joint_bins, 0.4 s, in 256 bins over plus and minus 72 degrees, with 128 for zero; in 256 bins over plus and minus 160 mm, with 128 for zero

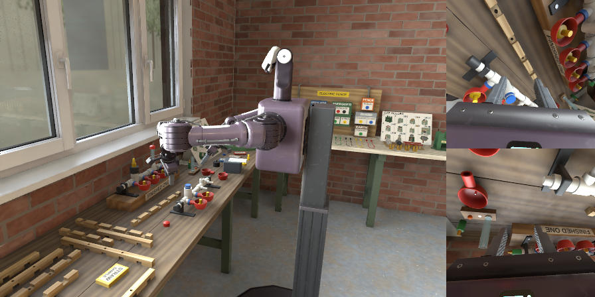R joints 92 80 -112 106 -36 -10 95, 544 -360 126, 55 15 -82, -26 96 0, 50. L joints 91 37 -98 96 -58 1 17, 547 54 165, 20 -38 -91, 70 -59 40, 50. Torso joints 740. Base. Camera -122 1271 692, 31 -91 -27, -95 -32 2

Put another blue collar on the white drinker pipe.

128 128 128 128 128 128 128 117 128 128 128 128 128 128 128 116 128 130 91 128
